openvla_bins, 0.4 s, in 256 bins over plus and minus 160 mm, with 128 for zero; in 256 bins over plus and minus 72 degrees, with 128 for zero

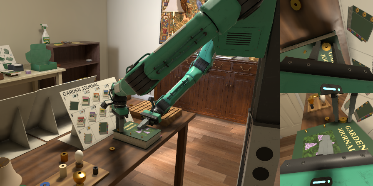R 0 182 1312, -63 49 -61, -76 -20 62, 0. L -105 182 1286, -2 96 29, -47 -27 84, 32. Base. Camera 612, 3 -96 -29

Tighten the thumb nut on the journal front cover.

128 128 128 128 128 128 0 128 128 129 128 128 128 36 128 128 128
